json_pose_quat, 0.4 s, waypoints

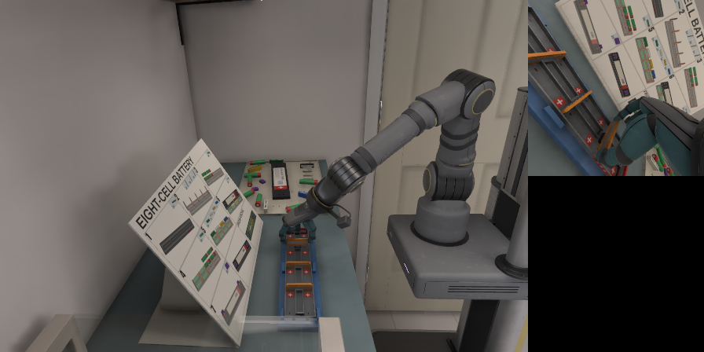R 462 160 906, 0 -23 -97, 100 1 0, 33, tips 11 8 104, 13 69 105, 5 38 52. Base. Camera 461 853 1389, 9 -91 -41, -100 -8 -6
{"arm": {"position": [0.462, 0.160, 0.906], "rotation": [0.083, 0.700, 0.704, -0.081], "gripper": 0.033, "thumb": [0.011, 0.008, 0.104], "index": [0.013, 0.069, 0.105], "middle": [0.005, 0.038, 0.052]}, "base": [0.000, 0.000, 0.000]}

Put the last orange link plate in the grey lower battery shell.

{"arm": {"position": [0.462, 0.160, 0.899], "rotation": [0.083, 0.699, 0.706, -0.081], "gripper": 0.018, "thumb": [0.011, 0.020, 0.103], "index": [0.014, 0.056, 0.104]}}
